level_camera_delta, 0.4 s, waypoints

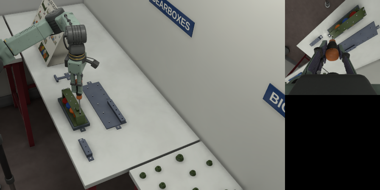R -187 878 1029, 0 100 0, 14 0 99, 31. Base. Camera 1921, 6 66 75, 100 -9 0

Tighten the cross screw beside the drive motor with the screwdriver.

R500501500501545499471 B500500500
